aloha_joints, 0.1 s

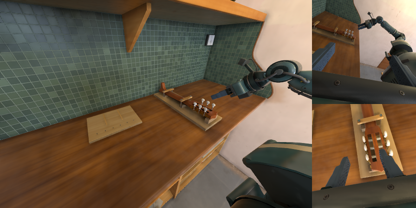R joints 82 115 -67 117 -76 56 -6, 378 -499 205, 72 10 -69, 15 -99 1, 60. L joints 53 46 0 116 -51 79 -7, 347 164 381, 2 -99 -13, -98 -5 19, 110. Torso joints 422. Base. Head -26 32. Camera 110 -39 430, 76 -37 -53, -44 -90 0
[0.921, 0.796, -0.001, 2.018, -0.894, 1.374, -0.118, 1.00, 1.437, 2.016, -1.168, 2.041, -1.319, 0.982, -0.110, 0.54, 0.422, 0.000, 0.000, 0.000, -0.453, 0.558]

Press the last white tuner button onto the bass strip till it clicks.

done
